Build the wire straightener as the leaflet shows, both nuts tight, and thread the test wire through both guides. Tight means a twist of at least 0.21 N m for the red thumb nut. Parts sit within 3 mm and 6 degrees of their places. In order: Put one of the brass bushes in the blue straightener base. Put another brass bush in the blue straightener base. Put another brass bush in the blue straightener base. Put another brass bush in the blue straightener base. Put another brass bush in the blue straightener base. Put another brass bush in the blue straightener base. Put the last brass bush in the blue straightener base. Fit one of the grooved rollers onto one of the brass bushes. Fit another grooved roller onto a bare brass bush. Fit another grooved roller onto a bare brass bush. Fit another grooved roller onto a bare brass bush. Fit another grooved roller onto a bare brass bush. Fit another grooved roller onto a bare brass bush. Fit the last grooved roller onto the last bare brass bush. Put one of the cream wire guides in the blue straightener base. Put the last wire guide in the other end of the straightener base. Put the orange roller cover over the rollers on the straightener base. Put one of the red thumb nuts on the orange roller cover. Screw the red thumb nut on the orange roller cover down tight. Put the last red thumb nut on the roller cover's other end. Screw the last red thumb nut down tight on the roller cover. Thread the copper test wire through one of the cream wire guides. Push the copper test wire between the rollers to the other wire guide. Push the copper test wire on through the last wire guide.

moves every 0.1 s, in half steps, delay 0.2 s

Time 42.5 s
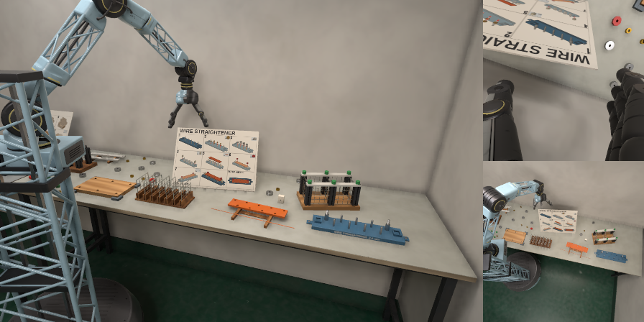C521 R425592626500600500400500497152t500408676i530590678m500590678r470590678e372459546

hold
R486500499
R466500498
R454498499500500498500
R454498499
R468500500
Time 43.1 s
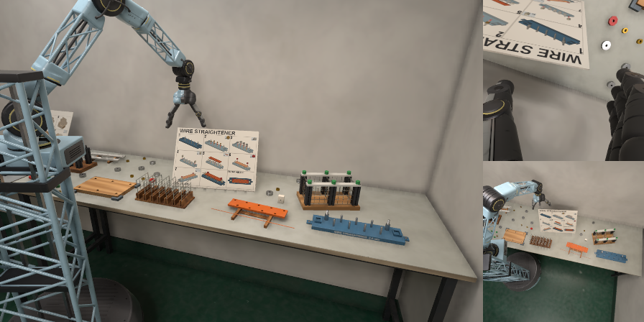C521 R419592626500600500400500497152t500408676i530590678m500590678r470590678e369456545

hold
hold
hold
hold
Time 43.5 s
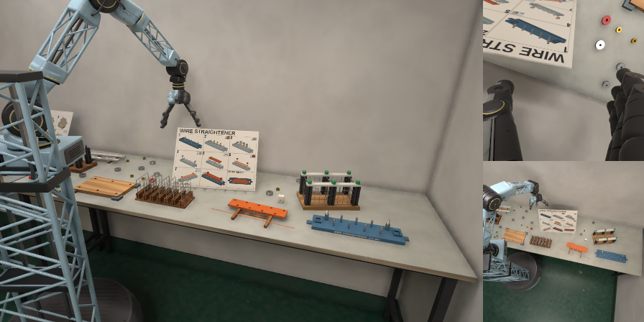C521 R415592626500600499400500497152t500408676i530590678m500590678r470590678e367455545

Ri500503499r500503499
Ri500513494r500513494
Ri500520490r500520490
Ri500527483r500527483
Ri500521485r500521485
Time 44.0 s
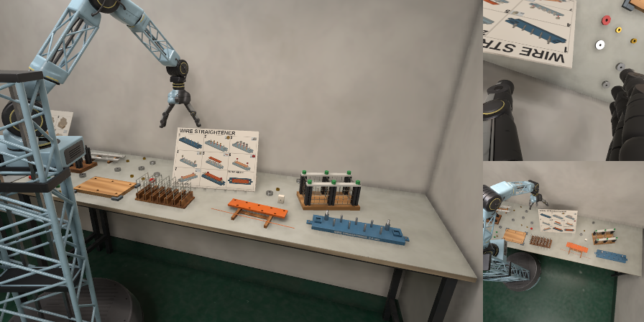C521 R415592626500600499400500497152t500408676i530602673m500590678r470602673e367455545

Ri500513490r500513490
Ri500507494r500507494
hold
hold
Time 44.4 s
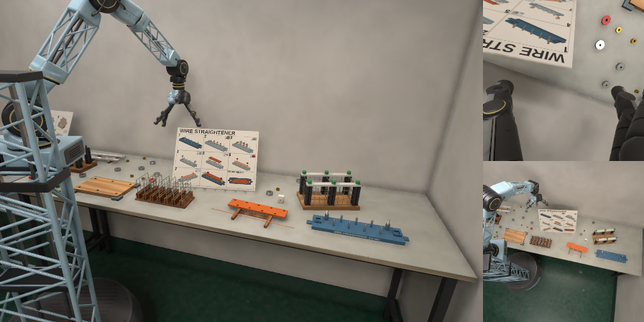C521 R415592626500600499400500497152t500407676i530624657m500590678r470624657e367455545

R492492497t500504500m500496500
R478480493t500507500i500502498m500493500r500502498
R463476488t500510500m500491500
R455484487t500510499m500491499
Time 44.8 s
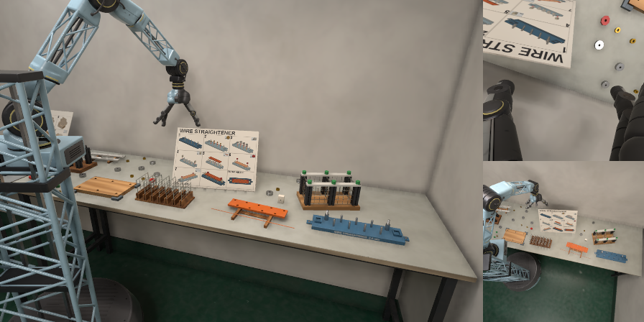C521 R414591625500600499400500497152t500410676i530622659m500587679r470622659e366455545

R453490487500502500500t500509499m500490499
R451494485t500508500m500490500
R449494483500502502500t500507500m500490500
R451498483500502502500t500506500m500489500
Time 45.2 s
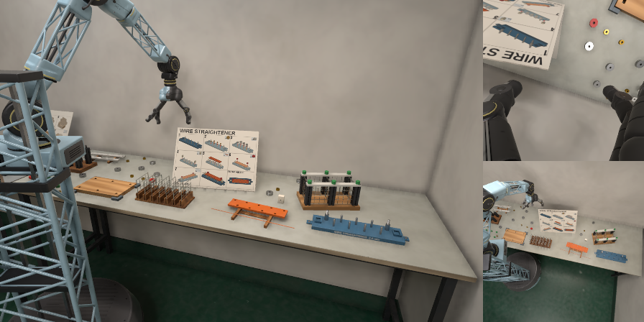C521 R403587622501600500400501498126t500423676i530622660m500573678r470622660e358449541

R451498485t500507500m500489500
R449498485500502500500t500507500m500489500
R449498485t500508499m500489500
R451500485498502502500t500508500m500489500
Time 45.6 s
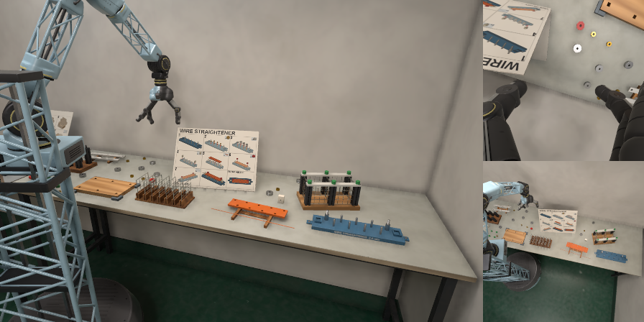C521 R392587618501600500400501499105t500431676i530622660m500559678r470622660e351445538

R451500485498502502500t500509500m500489498
R451500485500502500500t500509500m500489492
R449500483500502500500t500509500m500489488
R449500485500502502500t500509500m500490485
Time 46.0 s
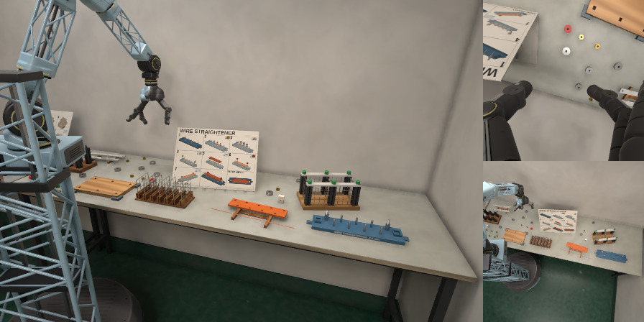C521 R383587616500600500400500501085t500439676i530622660m500547677r470622660e346443536

R451500487500504502500t500509499m500490490
R451502485t500510495m500491495
R451504483500502500500t500511490m500497499
R451506485t500511485m500496499
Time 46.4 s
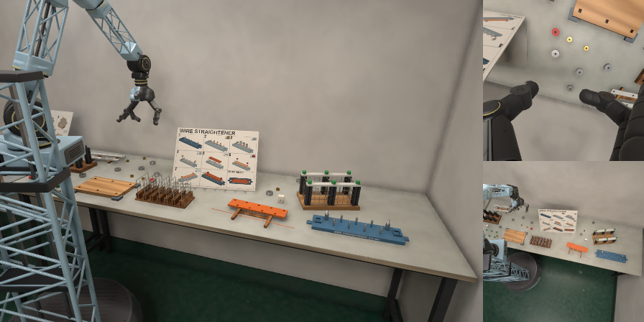C521 R370587612500600500400500503057t500451675i530622660m500531661r470622660e338439533

R451510485500502500500t500510486
R453516485t500509491m500498500
R455522487498502502500t500507497
R459526489498502502500t500499504i500501499m500493497r500501499
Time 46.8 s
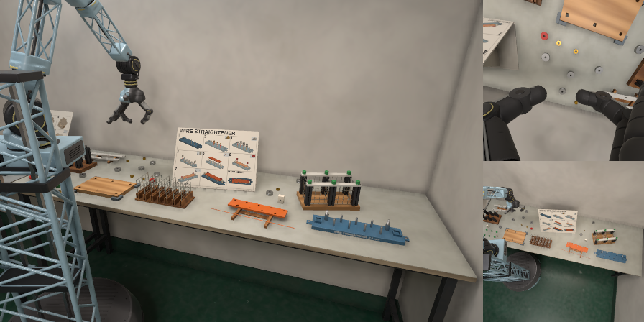C521 R361589609501600500400501504040t500464659i530622660m500528660r470622660e334438531

R465532488500502502500t500494503i500503497m500499500r500503497
R469538490500502500500t500498500m500501501
R478546493500504500500t500502498
R486550497
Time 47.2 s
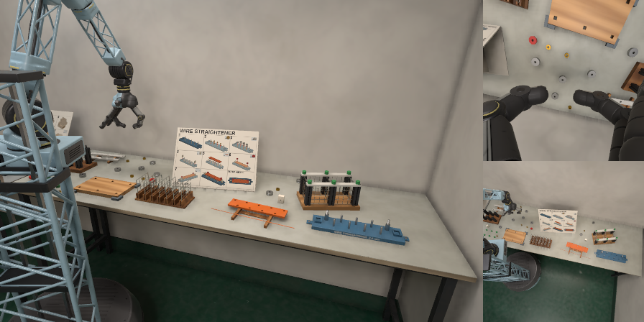C521 R352596606501600499400501506038t500464660i530621660m500526660r470621660e333439534

R494550496m500501500
R498550498502502500500t500503500
R500552502t500503500i500505496r500505496
R500552500500502500500
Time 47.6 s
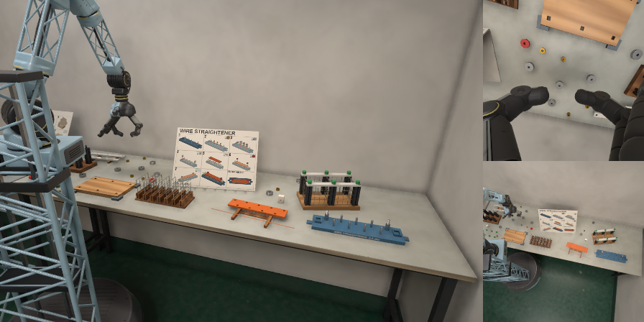C521 R350607605500600500400500508036t500467658i530621660m500527660r470621660e338442542

R500552500i500503497r500503497
R500550500500502500500
R498550500500502500500
R500550498502504500500
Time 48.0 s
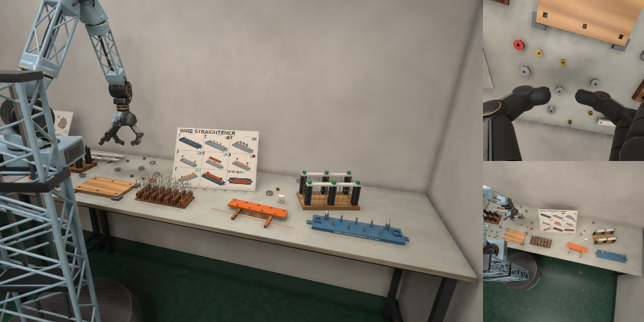C521 R350619605500600499400500510035t500469658i530625657m500527660r470625657e343447552

R500552498
R500552500
R500550502500502498500
R500550500
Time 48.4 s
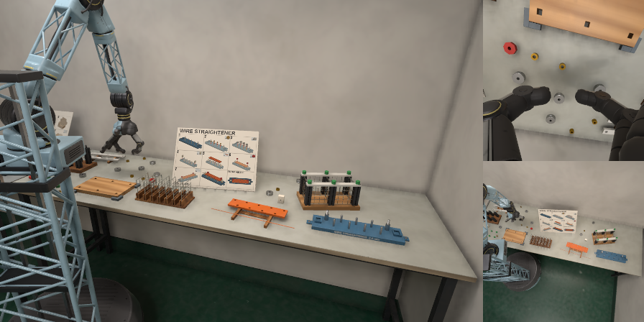C521 R350630605500600500401500511035t500469658i530625657m500527660r470625657e346454563

R500550498500502500500
R500552500
R500552500502502500500
R498550500
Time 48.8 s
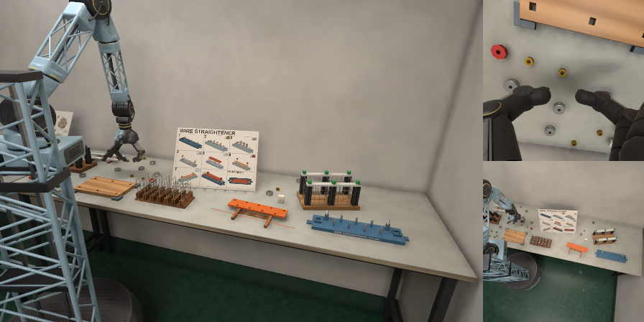C521 R350642605500600499401500513035t500470658i530625657m500527660r470625657e347461574

R500548500
R500544500
R500530500
R500512500
